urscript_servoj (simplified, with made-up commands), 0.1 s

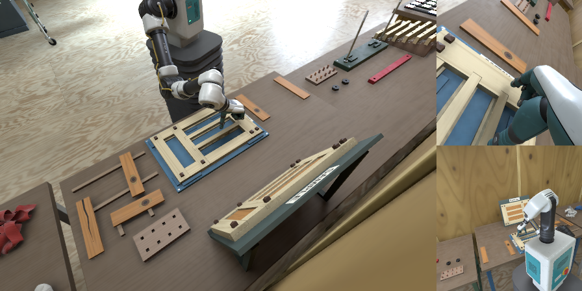R joints 35 24 94 62 -108 -56, 510 -266 887, 0 0 -100, 26 97 0, 66, tips 15 -9 124, 15 100 126, 6 44 74, -10 40 67, -22 39 61. Torso joints 317. Base. Camera 913 -788 1560, -43 44 -79, 77 63 -6
servoj([0.6029, 0.4156, 1.6433, 1.0794, -1.8895, -0.9717])
rq_move(79)
set_thumb([0.015, -0.009, 0.124])
set_index([0.015, 0.100, 0.126])
set_middle([0.006, 0.044, 0.074])
set_ring([-0.010, 0.040, 0.067])
set_little([-0.022, 0.039, 0.061])
set_torso([0.317])
set_base([0.000, 0.000, 0.0000])

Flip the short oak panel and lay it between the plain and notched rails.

servoj([0.5872, 0.4778, 1.6519, 1.1156, -1.8419, -0.9199])
rq_move(126)
set_thumb([0.015, 0.005, 0.124])
set_index([0.015, 0.091, 0.126])
set_little([-0.021, 0.039, 0.060])
set_base([0.000, 0.000, 0.0001])
